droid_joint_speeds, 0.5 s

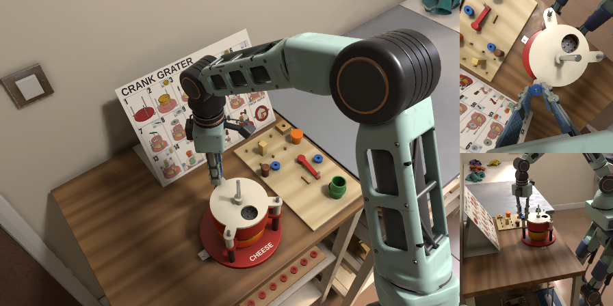R joints 21 30 28 98 -16 57 142, 531 -2 162, -1 0 -100, -78 63 0, 25. Torso joints 395. Base. Camera 48 268 889, 54 -35 -77, -59 -81 -5

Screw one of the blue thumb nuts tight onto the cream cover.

[0.21, 0.08, 0.30, -0.01, -0.20, 0.05, -1.17, 0.71, 0.000, 0.000, 0.000, 0.000]
